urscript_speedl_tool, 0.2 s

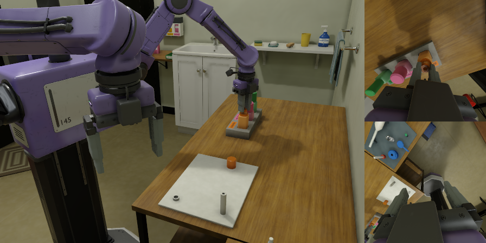R -102 265 433, 0 100 0, -89 0 -46, 94. L 241 471 1115, 0 100 0, -88 0 -48, 22. Base. Camera 595, -1 43 90, 100 3 0

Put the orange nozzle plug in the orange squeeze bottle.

speedl(in_tool([0.000, 0.000, 0.000, 0.00, 0.00, 0.00]), a=5) # right
rq_move(0) # right
speedl(in_tool([0.000, -0.001, 0.019, 0.00, 0.00, 0.00]), a=5) # left
rq_move(254) # left
set_base([0.000, 0.000, 0.00])
